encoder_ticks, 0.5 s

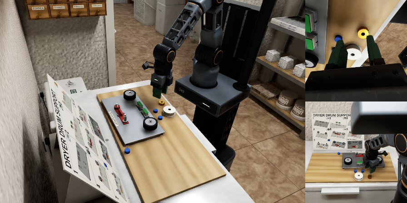R joints -3 9 124 0 45 -103, 420 17 82, 3 0 -100, -96 -27 -3, 41. Torso joints 458. Camera 1056 629 657, -57 -58 -58, -74 67 6
2017,2152,3463,2047,2557,876,41,458

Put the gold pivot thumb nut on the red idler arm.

2009,2147,3495,2047,2548,858,41,458
